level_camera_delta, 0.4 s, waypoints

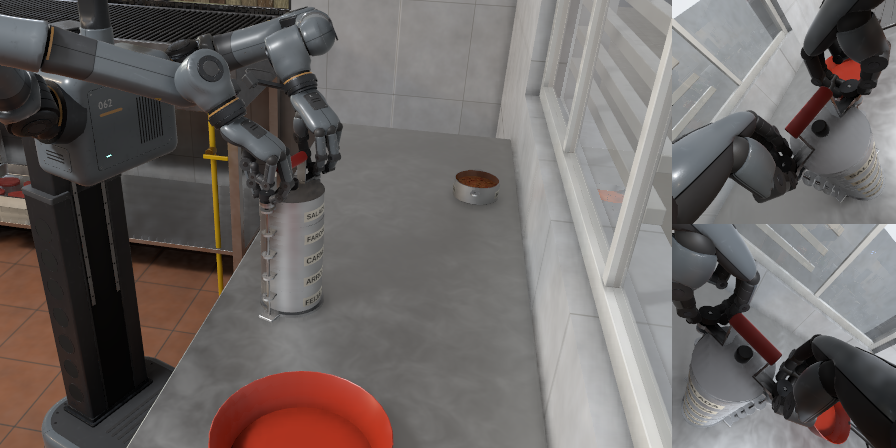R -103 498 1035, -1 100 0, 93 1 -36, 19, tips 15 30 123, 25 65 124, 6 66 124, -13 41 60. L -25 498 1159, 1 100 1, -66 0 75, 19, tips 17 -29 123, 25 -65 125, 6 -65 124, -13 -41 59. Base. Camera 764, 2 47 88, 100 -3 0

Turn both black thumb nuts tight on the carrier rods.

R502500499500589500486t504511497i500495499m500493498r500501498 L500500500499547501485t501489497i499507498m500505498r500498498 B500500500
